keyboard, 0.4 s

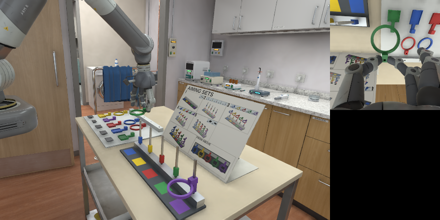R -77 267 915, 7 99 9, -54 -4 84, 9, tips 0 -18 174, 30 94 177, 0 14 176, -30 99 175. Base. Camera 431, 1 29 96, 100 -5 0

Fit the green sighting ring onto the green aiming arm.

> d36 r14 s87 j1 x9
